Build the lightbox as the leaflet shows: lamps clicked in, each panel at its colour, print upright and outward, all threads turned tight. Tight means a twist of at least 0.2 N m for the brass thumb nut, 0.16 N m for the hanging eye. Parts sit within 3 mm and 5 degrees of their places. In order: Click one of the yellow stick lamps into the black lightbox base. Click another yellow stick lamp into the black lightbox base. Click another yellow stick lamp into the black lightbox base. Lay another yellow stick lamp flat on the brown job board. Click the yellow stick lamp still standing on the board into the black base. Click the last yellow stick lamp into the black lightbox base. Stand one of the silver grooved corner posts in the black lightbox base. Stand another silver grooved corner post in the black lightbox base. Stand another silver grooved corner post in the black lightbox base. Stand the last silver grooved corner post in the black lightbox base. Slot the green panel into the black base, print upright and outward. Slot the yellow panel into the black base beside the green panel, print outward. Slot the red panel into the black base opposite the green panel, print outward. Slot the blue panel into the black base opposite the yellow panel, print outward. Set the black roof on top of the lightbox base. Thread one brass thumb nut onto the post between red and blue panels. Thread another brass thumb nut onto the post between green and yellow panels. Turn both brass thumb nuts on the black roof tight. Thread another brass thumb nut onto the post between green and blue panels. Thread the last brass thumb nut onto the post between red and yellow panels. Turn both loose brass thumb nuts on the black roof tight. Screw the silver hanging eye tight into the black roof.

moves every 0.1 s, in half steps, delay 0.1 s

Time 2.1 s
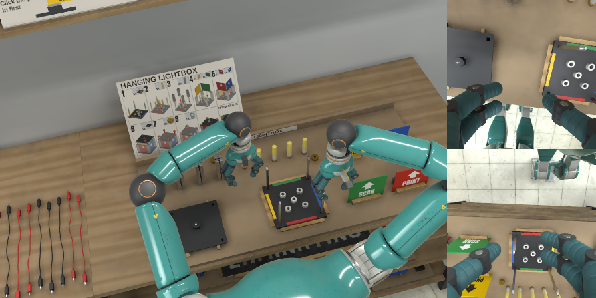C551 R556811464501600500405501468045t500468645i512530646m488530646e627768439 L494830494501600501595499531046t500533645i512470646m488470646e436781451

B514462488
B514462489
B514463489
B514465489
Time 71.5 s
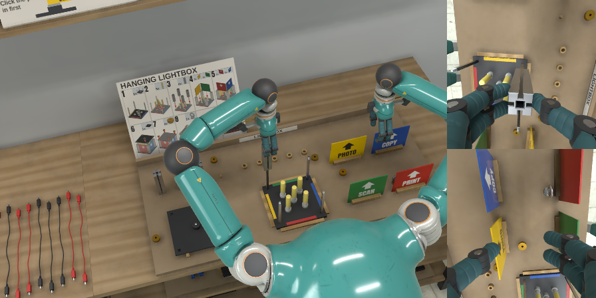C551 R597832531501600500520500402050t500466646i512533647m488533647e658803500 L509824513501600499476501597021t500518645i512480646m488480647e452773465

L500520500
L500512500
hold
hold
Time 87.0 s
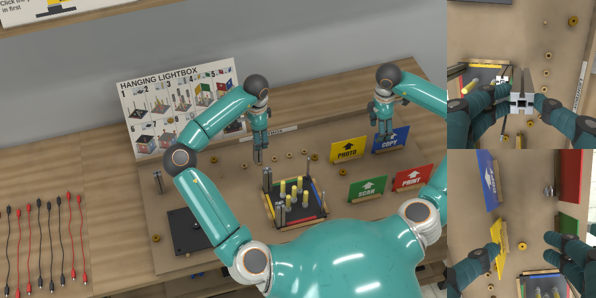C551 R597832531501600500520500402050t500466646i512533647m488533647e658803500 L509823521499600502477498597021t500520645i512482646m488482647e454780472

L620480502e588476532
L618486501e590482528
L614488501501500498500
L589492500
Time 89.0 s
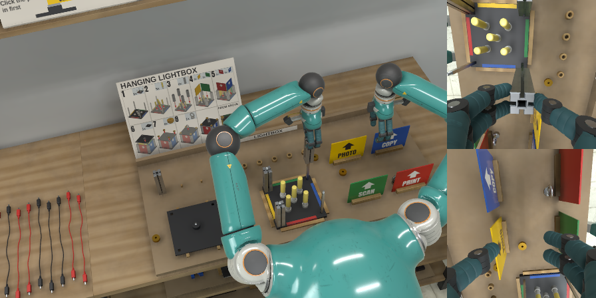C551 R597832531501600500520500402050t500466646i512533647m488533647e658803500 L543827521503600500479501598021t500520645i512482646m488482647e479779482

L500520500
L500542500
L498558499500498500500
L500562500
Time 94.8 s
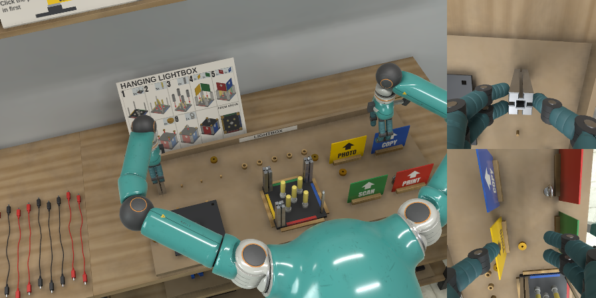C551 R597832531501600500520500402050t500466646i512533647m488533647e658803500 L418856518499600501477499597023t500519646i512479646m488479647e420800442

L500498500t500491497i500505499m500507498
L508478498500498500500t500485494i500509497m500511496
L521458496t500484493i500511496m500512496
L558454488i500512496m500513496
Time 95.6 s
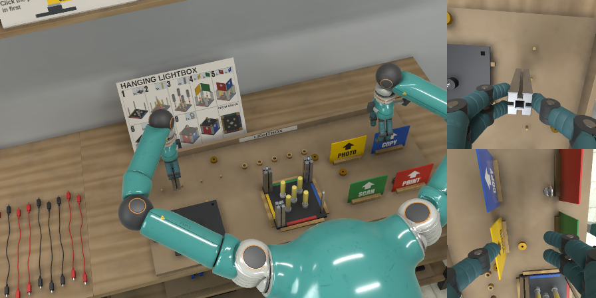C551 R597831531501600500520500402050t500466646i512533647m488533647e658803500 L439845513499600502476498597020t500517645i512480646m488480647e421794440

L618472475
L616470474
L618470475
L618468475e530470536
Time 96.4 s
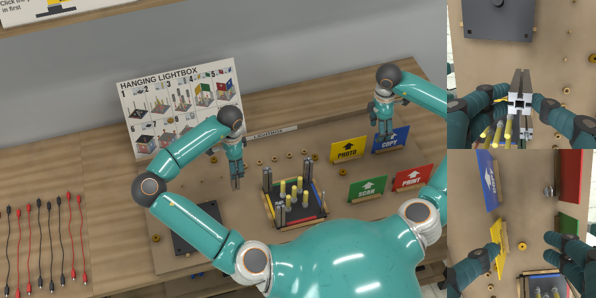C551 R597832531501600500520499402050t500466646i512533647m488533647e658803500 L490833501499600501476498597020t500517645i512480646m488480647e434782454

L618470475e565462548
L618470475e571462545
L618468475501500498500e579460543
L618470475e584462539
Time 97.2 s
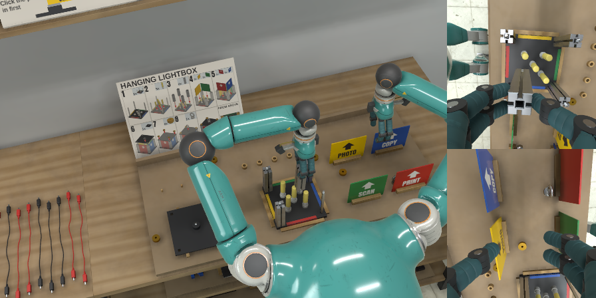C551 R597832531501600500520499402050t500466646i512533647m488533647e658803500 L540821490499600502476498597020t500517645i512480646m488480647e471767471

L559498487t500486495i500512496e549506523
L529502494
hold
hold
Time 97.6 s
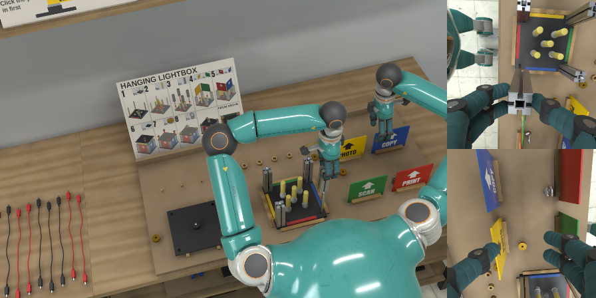C551 R597832531501600500520500402050t500466646i512533647m488533647e658803500 L551820487499600502476498597021t500518645i512480646m488480647e478768474

hold
L502500501499502497500
L502502501496502495500
L502508501
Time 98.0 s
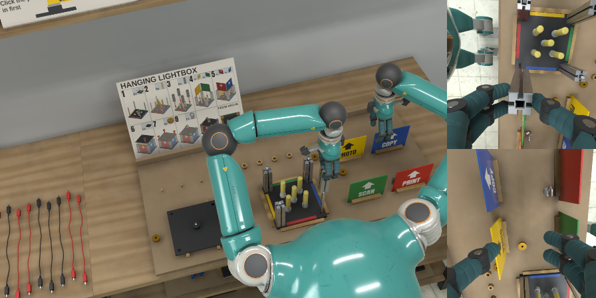C551 R597832531501600500520500402050t500466646i512533647m488533647e658803500 L551820487501600501477499597021t500518645i512480646m488480647e477769474

L500514500
L500518500
L500520500
L500522500
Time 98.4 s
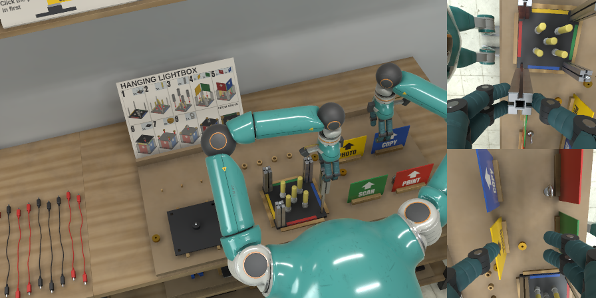C551 R597832531501600500520500402050t500466646i512533647m488533647e658803500 L551824487502600500477500597021t500518645i512480646m488480647e476770475

L500520500
L500512500
hold
hold
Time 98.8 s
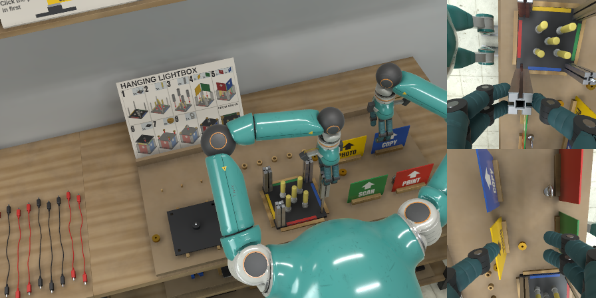C551 R597832531501600500520500402050t500466646i512533647m488533647e658803500 L551827487502600500477500597021t500518645i512480646m488480647e476771476

hold
L500520500
L500542500
L500558500497500501500
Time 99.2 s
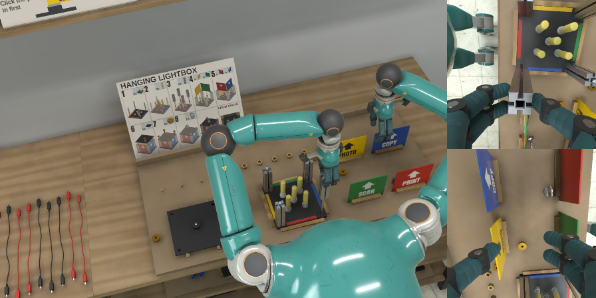C551 R597832531501600500520500402050t500466646i512533647m488533647e658803500 L551832487502600500477500597021t500518645i512480646m488480647e476773477

L500562500
L500566500
L500564500
L500556500
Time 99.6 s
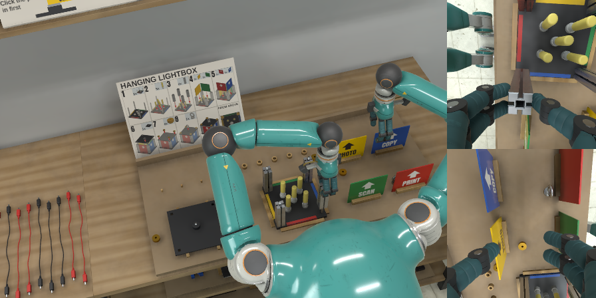C551 R597832531501600500520500402050t500466646i512533647m488533647e658803500 L551844487501600499477501597021t500518645i512480646m488480647e476778480

L500544500
L500530500
L500520500
L500510500
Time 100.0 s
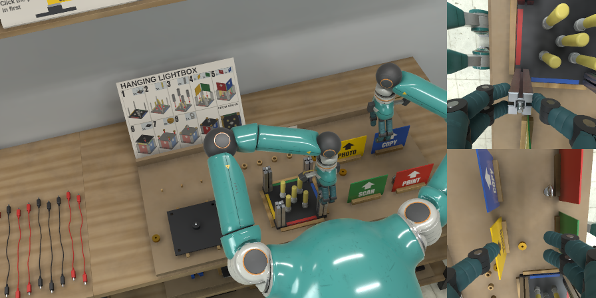C551 R597832531501600500520500402050t500466646i512533647m488533647e658803500 L551853487501600499477501597021t500518645i512480646m488480647e477783483

hold
hold
Rt500509500i500491500m500491500 Lt500493498i500506498m500506498
R500500500500498500500t500512500i500487500m500488500e503492495 Lt500501500i500501500m500501500
Rt500503499i500498499m500499499e504488493 Lt500502500i500498500m500498500
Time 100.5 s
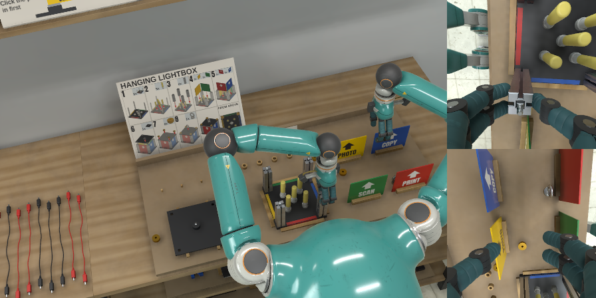C551 R597832531501600500521500402039t500472646i512528647m488527647e658802500 L551853487501600499477501597022t500518645i512480646m488480647e477783483

R499500497500500500500t500508498i500493498m500493498 L498498499t500503500i500497500m500497500
R498510480t500504500i500496500m500496500 L498476499t500503500i500496500m500496500
R497524459t500509498i500492498m500492499 L490452501t500509500i500492500m500493500
R493536433500498500500t500515495i500487497m500488497 L455444506t500508500i500495500m500495500
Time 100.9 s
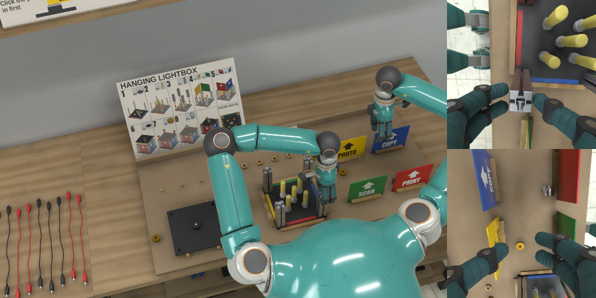C551 R596834526501600500521500402026t500478645i512521646m488521646e660801498 L551848487501600499477501597030t500523646i512476646m488476647e476780482

R492544416500496500500t500500501i500499500m500499500 L416454508e420484462
R491548410t500503500i500497500m500497500e527494470 L389470510
R491546413499498502500t500492503i500505502m500505502 L382482511
R492536432499498502500 L379488511
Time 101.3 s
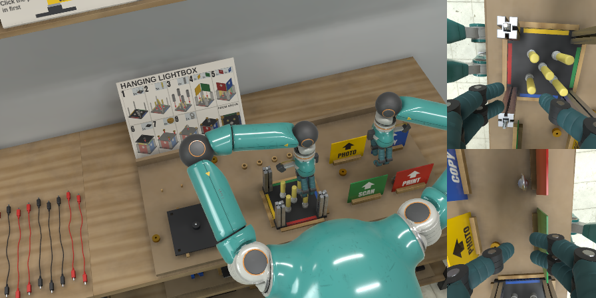C551 R595844508501600501523500403017t500483644i512517646m488517646e666801492 L529841490502600499477501597040t500529646i512472646m488472647e455780472

R494526452 L379490511501500503500
R498514476497498501500 L379490511
L378490513
L378490513e431518424
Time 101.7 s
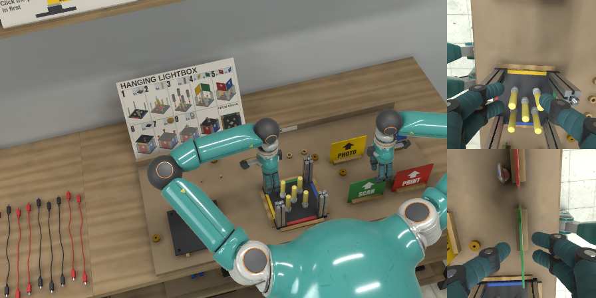C551 R594848501501600500524500403025t500478645i512520646m488520646e667801490 L503839493501600500477500597040t500529646i512472646m488472647e436785458

L379490511
L379490511502500501500
L381490512
L382488513
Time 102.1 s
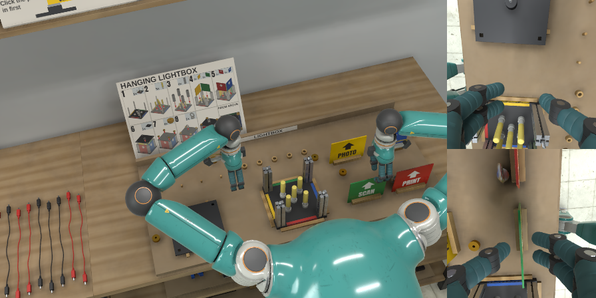C551 R594848501501600500524499403025t500478645i512520646m488520646e667801490 L476836496501600501477500597040t500529646i512472646m488472647e424790442

L388490512501500503500
L410492509
L439494505
L468498502
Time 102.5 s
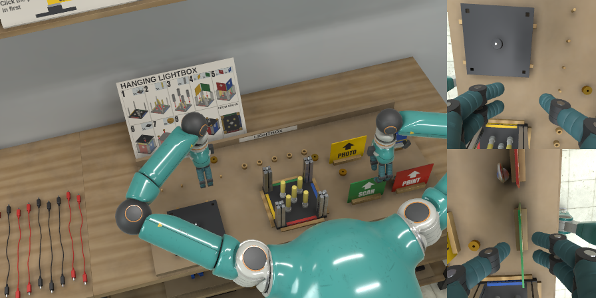C551 R594848501501600499524499403025t500478645i512520646m488520646e667801490 L457834498500600501477499597040t500529646i512472646m488472647e420793434

L492500502
hold
hold
R498512499t500503500i500496500m500496500
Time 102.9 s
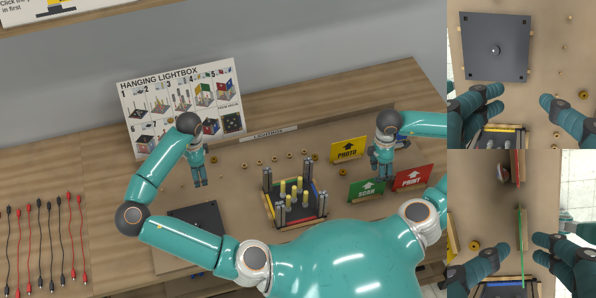C551 R594848502501600499524499403025t500478645i512520646m488520646e667801491 L456835498500600501477499597040t500529646i512472646m488472647e420793434

R497526501t500504500i500495500
R497534501t500504500m500496500
R500534500t500504500i500495500m500496500
R500530500503500499500t500504500i500495500m500496500
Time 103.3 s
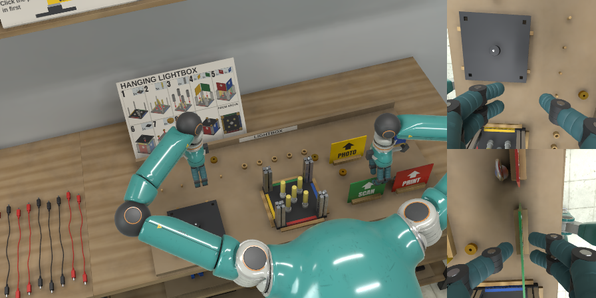C551 R594854502501600499524499403016t500483645i512515646m488516646e667803491 L456835498500600501477499597040t500529646i512472646m488472647e420793434

R500524500t500504500i500495500m500496500
R500514500500500500500t500504500i500495500m500496500
Rt500504500i500495500m500496500
Rt500504500i500495500m500496500
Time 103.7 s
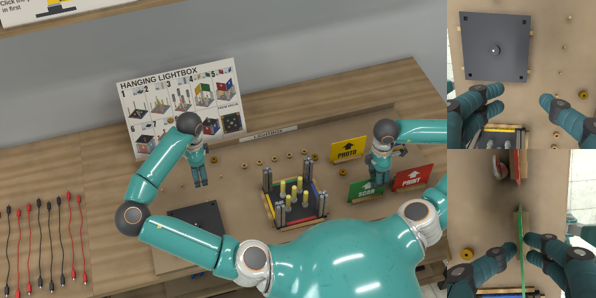C551 R594857502501600500524500403006t500487645i512509647m488512646e667804491 L456834498500600501477499597040t500529646i512472646m488472647e420793434

Rt500504500i500495500m500495500
Rt500504500i500496500m500495500
Rt500499500i500500499m500495500
Rt500502499i500497498m500499499
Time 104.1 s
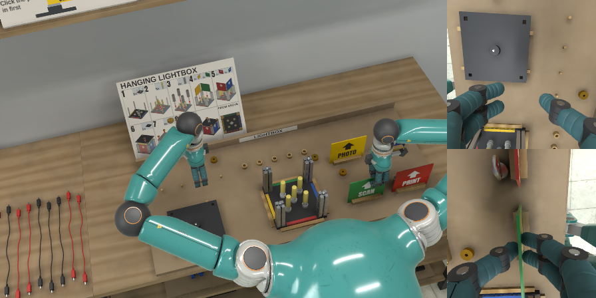C551 R594857502501600500524500403001t500489646i512507647m488507647e667804491 L456834498500600501477499597040t500529646i512472646m488472647e420793434

R500496500500498500500t500508496i500493496m500496497
R498476499500496500500t500515494i500489496m500493496
R493452500500490500500t500515493i500488496m500491496
R472448504500466500500i500488495
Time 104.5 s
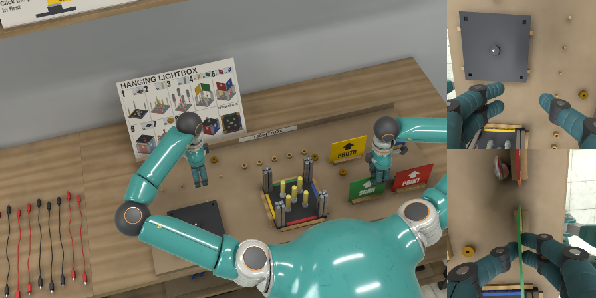C551 R593852502501600500528500404000t500491645i512506646m488507646e666803492 L456834498500600501477499597040t500529646i512472646m488472647e420793434

R451452508502440501500m500490496
R438456510502424501500e436498557
R436454510501420498500e429492556
R435454508501420498500e424492553 Le502494497
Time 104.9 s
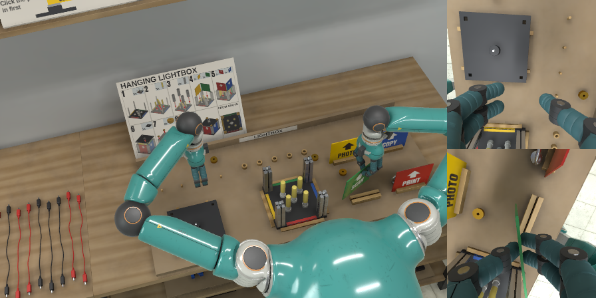C551 R581842504501600501571500430000t500491645i512505646m488507646e653802503 L456835498500600501477499597040t500529646i512472646m488472647e420793434

R435454508500420500500e427482540
R437456509502420501500e435462524
R436454510503418499500e441448513
R437454509503420499500e439448508
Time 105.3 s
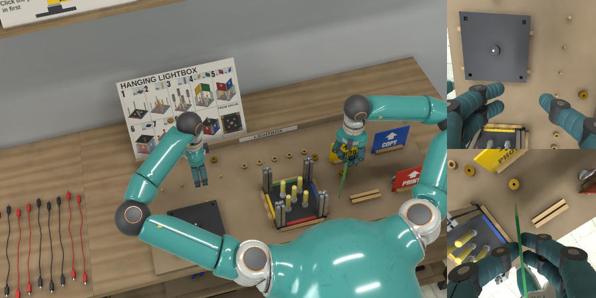C551 R567832506501600502599500483000t500491645i512505646m488507646e639795510 L456834498500600501477499597040t500529646i512472646m488472647e420792433

R437454509503420499500e438456507
R436458510503418499500e440458503
R436462510503418499500e441464502
R437470509503418499500e442470500
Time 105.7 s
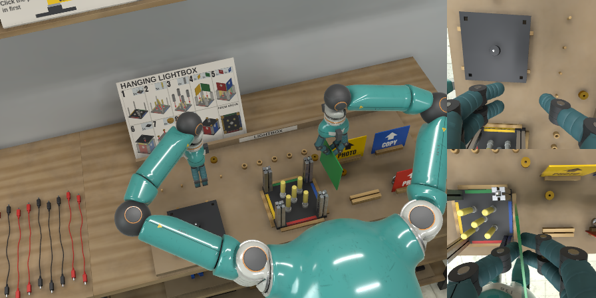C551 R554823508500600503591499542000t500491645i512505646m488507646e625786511 L456834498500600501477499597040t500529646i512472646m488472647e420792433

R437482509501418498500e441480502
R436490510503420499500e442482500
R436496510503420499500e442492503
R437500509503418499500e441496502
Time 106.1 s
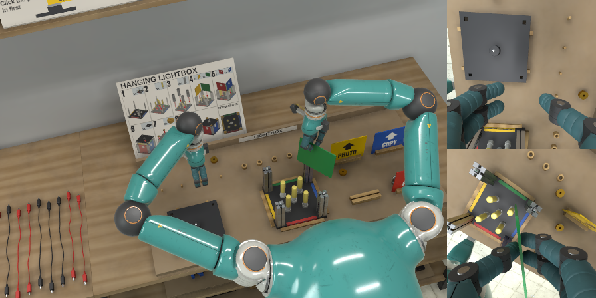C551 R540820510500600504551497586000t500491645i512505646m488507646e612782511 L456834498500600501477499597040t500529646i512472646m488472647e420792433

R437500509501418498500e441494497
R437500509503420499500e441498497
R441500509504426498500
R454502507503440499500
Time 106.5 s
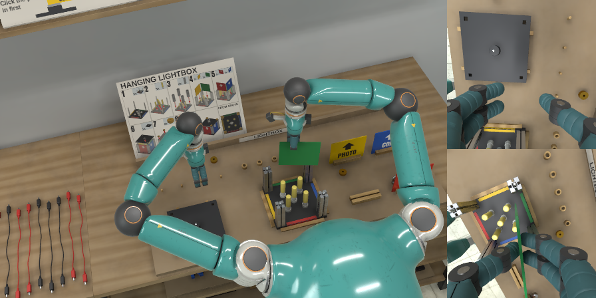C551 R526820512499600504495495600000t500491645i512505646m488507646e599782511 L456834498500600501477499597040t500529646i512472646m488472647e420792433

R467504504501458498500e470502496
R485502502500478500500e487494495
R496500500502492501500
hold
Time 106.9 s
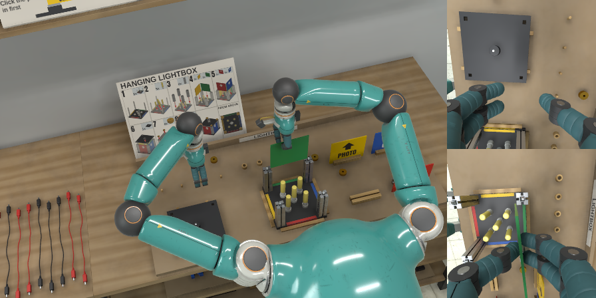C551 R522821513499600505475495597000t500491645i512505646m488507646e595782510 L456835498500600501477499597040t500529646i512472646m488472647e420792433

hold
R497502510503508499500
R492506516504512498500
R495520513504508498500
